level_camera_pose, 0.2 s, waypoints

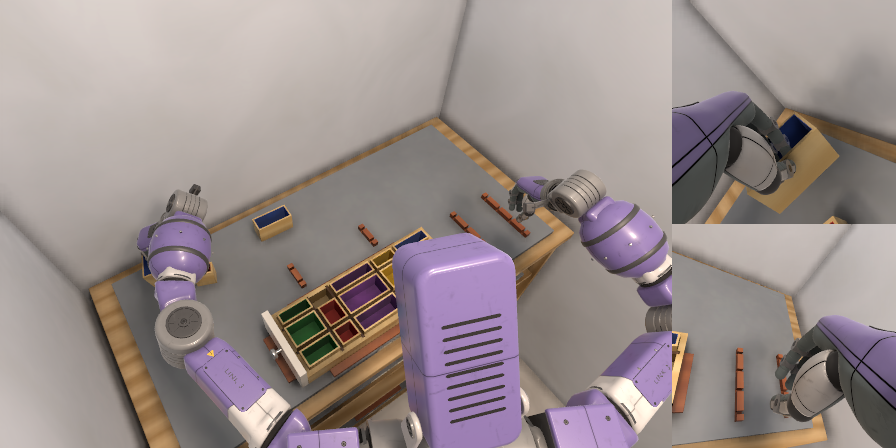R 426 839 635, 0 100 0, -9 0 100, 16, tips 14 34 124, 21 67 125, 4 62 125, -10 40 66. L -423 951 594, -1 100 0, 100 1 5, 0, tips 17 -44 121, 21 -59 124, 4 -55 122, -10 -40 66. Base. Camera 1104, 0 81 58, 100 0 0
R606710409500600500491500600016t500500500i500500500m500500500r500500500 L394738398499600500600501505000t500500500i500500500m500500500r500500500 B500500500

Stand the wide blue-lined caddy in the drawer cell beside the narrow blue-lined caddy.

R607710409500600500491500600016m500500499 L408731399498600500600502495000t501487494i500508497m501506497
